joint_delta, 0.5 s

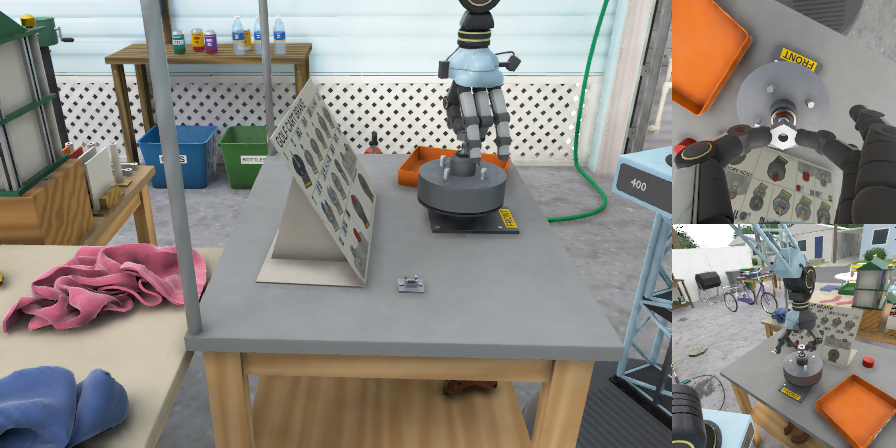R joints 47 6 16 126 -2 48 -112, 456 -242 184, 0 0 -100, 13 99 0, 26, tips 0 -27 157, 30 94 176, 0 23 159, -30 99 175. Torso joints 450. Base. Camera 1135 708 555, -35 -83 -44, -92 39 -1

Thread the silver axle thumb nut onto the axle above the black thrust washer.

R492504500504481491523485t500508497m500487494r500500500 B500500500
